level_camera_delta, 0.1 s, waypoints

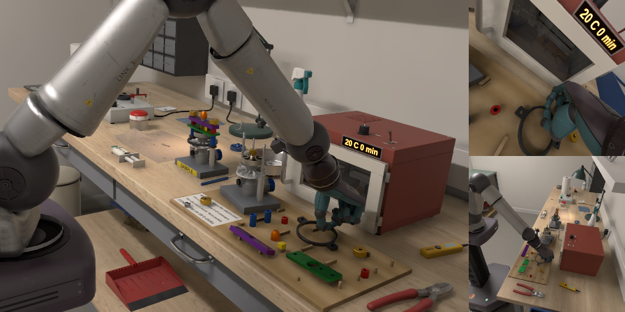R 225 439 904, 0 100 0, 80 0 60, 0, tips 18 40 106, 20 55 108, 6 43 70, -10 40 61, -21 40 56. Base. Camera 456, 2 31 95, 100 -7 0

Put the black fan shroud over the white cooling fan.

R500489500500501500500t500506497i500493496m500500498r500500498l501500499 B500500500
